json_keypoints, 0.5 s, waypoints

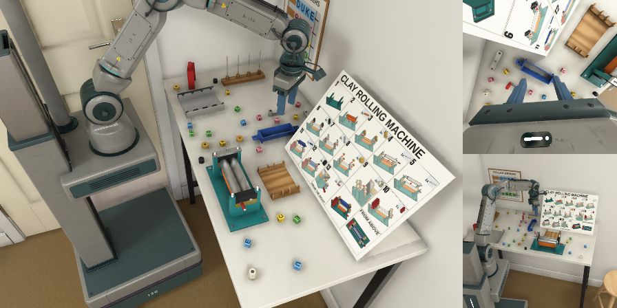R 555 -263 148, -1 0 -100, -89 -45 1, 55. Camera 24 -932 796, 32 62 -72, 89 -46 0
{"arm": {"points": [555.2, -262.4, 268.1, 588.1, -246.0, 147.8, 521.0, -279.9, 148.4]}}

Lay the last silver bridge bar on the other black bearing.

{"arm": {"points": [669.7, -237.5, 230.0, 707.1, -240.7, 109.9, 632.2, -234.2, 110.0]}}
